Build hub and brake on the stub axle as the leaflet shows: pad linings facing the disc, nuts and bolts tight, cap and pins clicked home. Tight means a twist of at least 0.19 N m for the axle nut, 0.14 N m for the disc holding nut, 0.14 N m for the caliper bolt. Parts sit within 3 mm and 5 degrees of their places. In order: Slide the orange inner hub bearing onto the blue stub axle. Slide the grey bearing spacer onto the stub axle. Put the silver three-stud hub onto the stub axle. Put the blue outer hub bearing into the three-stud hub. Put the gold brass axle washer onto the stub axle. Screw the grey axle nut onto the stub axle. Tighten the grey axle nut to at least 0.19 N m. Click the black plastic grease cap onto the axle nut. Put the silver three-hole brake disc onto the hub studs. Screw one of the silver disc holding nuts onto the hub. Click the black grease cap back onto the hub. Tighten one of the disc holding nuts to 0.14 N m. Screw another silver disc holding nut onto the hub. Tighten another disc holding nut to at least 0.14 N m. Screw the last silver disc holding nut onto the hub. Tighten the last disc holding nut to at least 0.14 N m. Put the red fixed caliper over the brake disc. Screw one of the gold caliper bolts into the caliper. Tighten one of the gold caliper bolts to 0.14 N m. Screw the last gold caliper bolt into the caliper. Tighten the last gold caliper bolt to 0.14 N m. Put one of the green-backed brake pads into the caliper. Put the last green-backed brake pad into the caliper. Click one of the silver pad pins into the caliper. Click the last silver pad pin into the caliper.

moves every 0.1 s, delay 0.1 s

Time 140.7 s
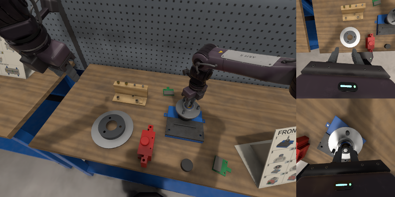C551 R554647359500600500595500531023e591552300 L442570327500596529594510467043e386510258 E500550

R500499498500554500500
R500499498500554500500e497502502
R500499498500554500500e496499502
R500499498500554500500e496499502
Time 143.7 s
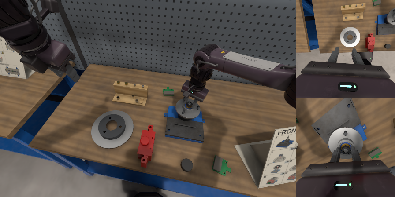C551 R554647359500600500419500559033e592555300 L442571328500596529594510467043e386510258 E500550

R500499499500448500500
R500499499500444500500
R500499499500443500500
R500499499500443500500e494487503
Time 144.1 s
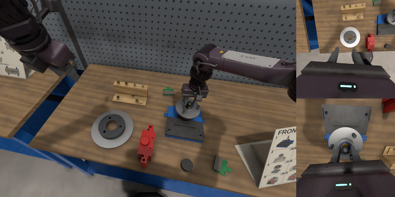C551 R554647359500600500401500486033e591550300 L442570328500596529594510467043e386510258 E500550

R500499499500443500500
R500499499500443500500
R500499498500443500500
R501499498500443500500
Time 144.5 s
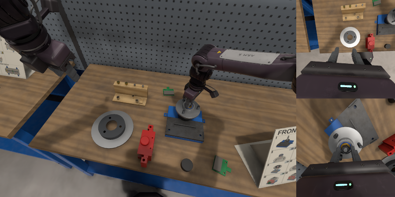C551 R554647359500600500447500415033e589545301 L442570328500596529594510467043e386510258 E500550

R501499499501443500500e495496502
R500499499501443500500e498500501
R500499499500443500500e497504502
R500499499500443500500
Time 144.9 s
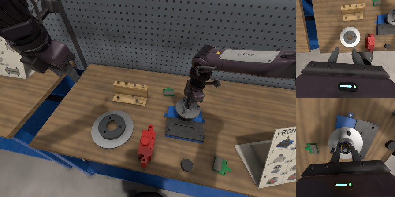C551 R554647359500600500531500405033e588544301 L442571328500596529594510467043e386510258 E500550

R501500499500443500500e496500502
R501499498500443500500e498502501
R501499498500444500500e498501501
R500499499500443500500e496501502
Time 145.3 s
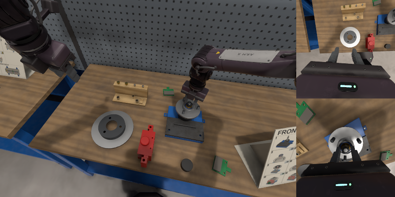C551 R554647359500600500593500463033e588543301 L442571328500596529594510467043e386510258 E500550

R500500499500443500500e497504502
R501500498500443500500e499504501
R501499499501443500500
R500499499500443500500e498500501
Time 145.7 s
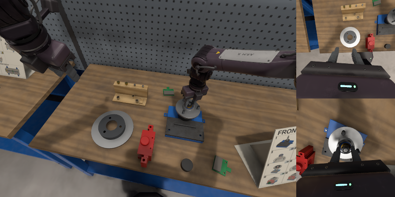C551 R554647359500600500588500547033e588543301 L442571328500596529594510467043e386510258 E500550

R500499498500443500500e497504502
R501500498500443500500e496501502
R500499499500456500467e496501502
R500499499500479500500
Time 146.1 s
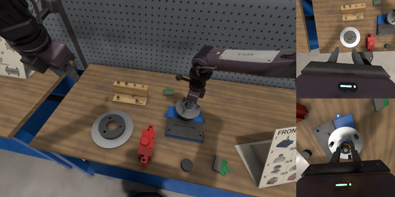C551 R554647359500600500523500597033e588543301 L442571328500596529594510467043e386510258 E500550

hold
hold
hold
hold
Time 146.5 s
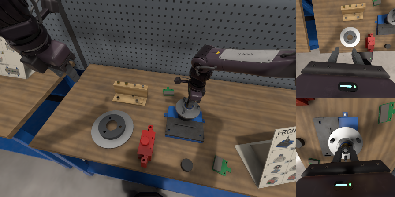C551 R554647359500600500513500599023e588543301 L442571328500596529594510467043e386510258 E500550

R500499498500513500500
R500499498500536500500
R500499498500552500500
R500499498500557500500
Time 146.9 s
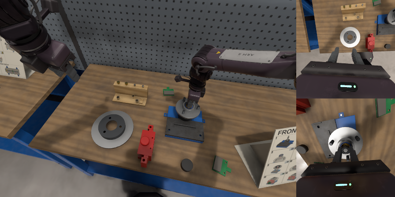C551 R554647359500600500547500588023e589546300 L442571328500596529594510467043e386510258 E500550

R500499498500557500500
R500499498500557500500
R500499498500557500500
R500499498500557500500e498504501 Le502499503
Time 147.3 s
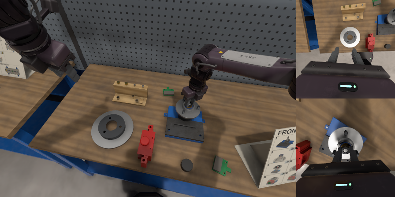C551 R554647359500600500598500520023e591552300 L442571327500596529594510467043e386510258 E500550

R500499498501557500500
R500499498500557500500e497502502
R500499498500557500500e496501502
R500499498500557500500e496500501
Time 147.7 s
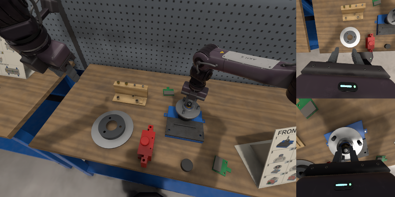C551 R554647359500600500578500438023e591553300 L442571327500596529594510467043e386511258 E500550

R500499498500557500500e496500502
R500499498500557500500e497501503
R500499498500557500500e496500502
R500499498500557500500e496500502
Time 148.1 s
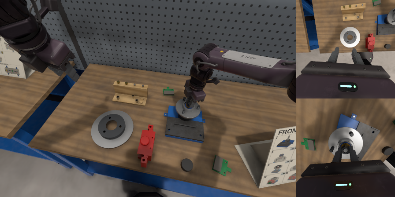C551 R554647359500600500503500400023e591552300 L442570327500596529594510467043e386510258 E500550

R500499498500557500500e496500501
R500499498501557500500
R500499498501557500500e497501501 Le501500503
R500499498500557500500e496499503
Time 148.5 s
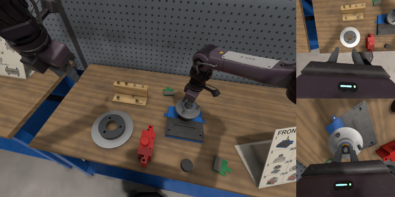C551 R554648359500600500425500434023e591553300 L442571327500596529594510467043e386511258 E500550

R500499498500557500500e496501501
R500499498500557500500
R500499498500557500500e498509501
R500499498500557500500
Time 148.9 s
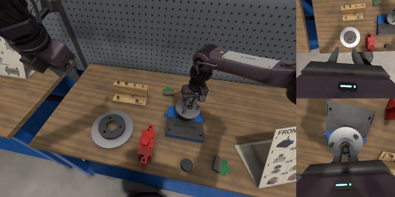C551 R554647359500600500401500514023e592554300 L442571327500596529594510467043e386510258 E500550

R500499498500544500500
R500499498500521500500
hold
R500499498500501500500
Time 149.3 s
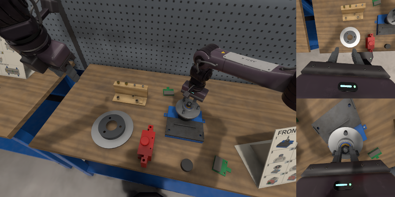C551 R554648359500600500421500561023e592557299 L442571327500596529594510467043e386510258 E500550

hold
hold
R500499498500500500510
hold
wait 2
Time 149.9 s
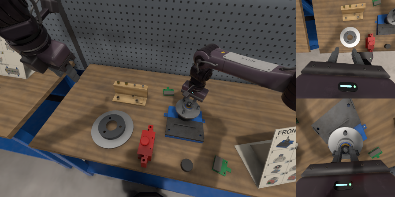C551 R554648359500600500421500562023e592557299 L442571327500596529594510467043e386510258 E500550

hold
hold
R501499499501487500500
R501499500501463500500e497492502
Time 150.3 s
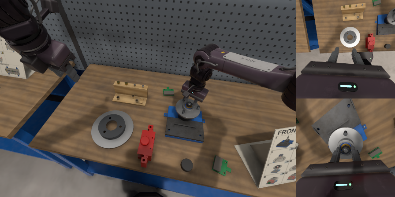C551 R554648359500600500417500555033e592557299 L442571328500596529594510467043e386510258 E500550

R500499499500448500500
R500499499500444500500
R500499499500443500500e493489503
R500499498500443500500
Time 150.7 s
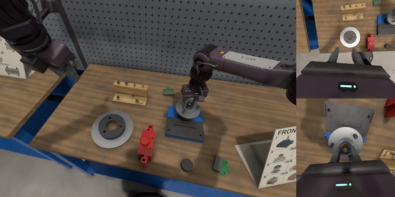C551 R554648359500600500403500476033e591552300 L442571328500596529594510467043e386511258 E500550

R500499499500443500500
R501500499500443500500e493490503
R501499499500443500500
R500499498500443500500e491487503
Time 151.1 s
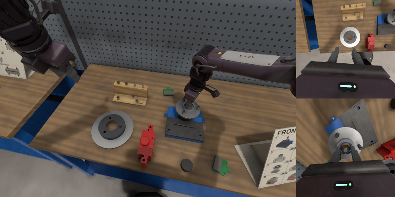C551 R554648359500600500456500410033e590547301 L442571328500596529594510467043e386510258 E500550

R500499498500443500500
R501499499501443500500e495496502
R501499499501443500500e499504501
R501500498500443499500e499504501
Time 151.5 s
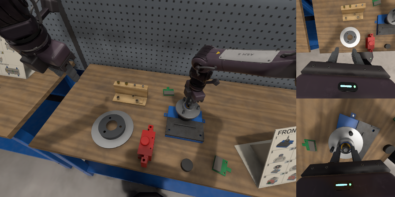C551 R554648359500600500541500409033e589544301 L442571328500596529594510467043e386510259 E500550

R500499499500443500500
R500499499500443500500e496500502
R500499499500443500500e499504501
R501500498500443500500
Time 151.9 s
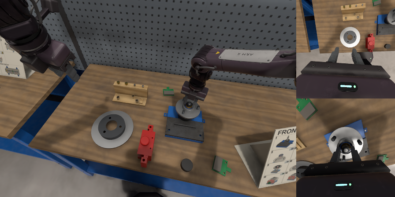C551 R554648359500600500596500473033e588544301 L442571328500596529594510467043e386510258 E500550

R501499499500443500500e498500501
R500499499501443500500e499504501
R501500498500443500500e498501501
R500499499500443500500e496501502
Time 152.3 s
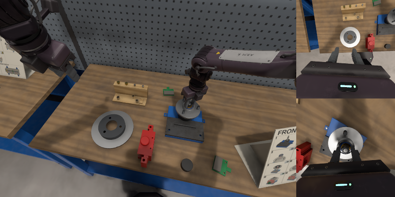C551 R554648359500600500583500556033e588543301 L442571328500596529594510467043e386510258 E500550

R500499499500443500500e497504502
R501499498500443500500e499504501
R500499499500456500467
R500499499500479500500e496502502
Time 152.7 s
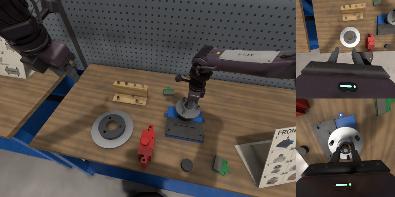C551 R554648359500600500518500598033e588544301 L442571328500596529594510467043e386510258 E500550

hold
hold
hold
hold
R500499498500513500500
